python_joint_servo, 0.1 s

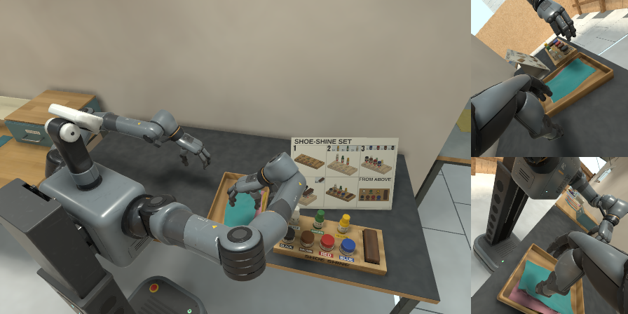R joints 80 120 -94 113 -36 83 72, 349 -334 193, -1 5 -100, -26 96 5, 67, tips 16 5 124, 27 89 125, 6 89 125, -13 40 67. L joints 70 57 -60 132 78 -57 20, 442 -50 182, 1 -4 -100, -32 95 -5, 66, tips 17 -5 124, 27 -88 125, 6 -88 125, -13 -41 66. Torso joints 585. Base. Camera -230 -667 994, 64 40 -66, 51 -86 -3
right.servo_j([1.395, 2.087, -1.646, 1.965, -0.632, 1.450, 1.264])
right.gripper.move(0.067)
right.move_thumb(0.016, 0.005, 0.124)
right.move_index(0.027, 0.089, 0.125)
right.move_middle(0.006, 0.089, 0.125)
right.move_ring(-0.013, 0.040, 0.067)
left.servo_j([1.230, 0.999, -1.055, 2.296, 1.359, -0.997, 0.343])
left.gripper.move(0.066)
left.move_thumb(0.017, -0.005, 0.124)
left.move_index(0.027, -0.088, 0.125)
left.move_middle(0.006, -0.088, 0.125)
left.move_ring(-0.013, -0.041, 0.066)
torso.move(0.585)
base.move(0.000, 0.000, 0.000)

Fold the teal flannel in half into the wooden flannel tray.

right.servo_j([1.398, 2.108, -1.632, 1.963, -0.618, 1.474, 1.269])
right.gripper.move(0.073)
right.move_thumb(0.016, 0.001, 0.124)
right.move_index(0.027, 0.093, 0.125)
right.move_middle(0.006, 0.093, 0.125)
left.servo_j([1.176, 1.148, -0.982, 2.416, 1.429, -0.989, 0.334])
left.gripper.move(0.072)
left.move_thumb(0.017, -0.001, 0.124)
left.move_index(0.027, -0.092, 0.125)
left.move_middle(0.006, -0.092, 0.125)
